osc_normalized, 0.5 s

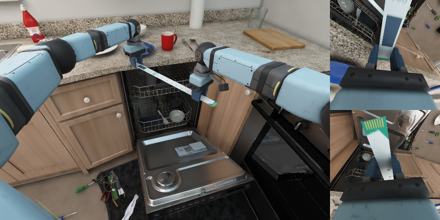R 672 180 965, -1 0 -100, -97 26 1, 31. L 779 575 967, -1 0 -100, -97 26 1, 31. Camera 140 41 1369, 64 36 -67, 49 -87 0

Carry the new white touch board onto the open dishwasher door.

[0.059, -0.401, -0.011, 0.009, 0.050, 0.371, 0.55, -0.530, -0.320, -0.006, 0.008, 0.034, 0.367, 0.99]
